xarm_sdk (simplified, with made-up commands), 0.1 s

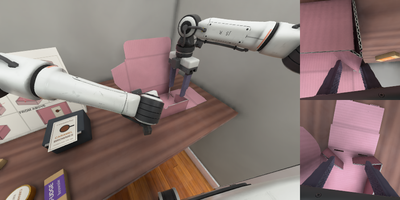R 519 -241 81, -1 -1 -100, -97 -23 1, 80. L 519 -24 65, 83 11 -55, -18 98 -9, 43. Base. Head -13 43. Camera 149 -17 387, 71 -16 -68, -22 -97 0
right.set_servo_cartesian([518.8, -241.2, 81.5, 179.2, -0.3, -76.8])
right.set_gripper_position(530)
left.set_servo_cartesian([518.6, -23.8, 65.5, -171.0, 55.9, -162.0])
left.set_gripper_position(284)
base.move(0.0, 0.0, 0.0)
head.move(-12.9, 43.0)

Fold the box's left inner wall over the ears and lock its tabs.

right.set_servo_cartesian([519.0, -241.7, 69.3, 178.0, -0.2, -76.3])
right.set_gripper_position(531)
left.set_servo_cartesian([521.2, -26.7, 69.5, -170.4, 54.7, -160.9])
left.set_gripper_position(346)
base.move(0.0, -0.2, 0.0)
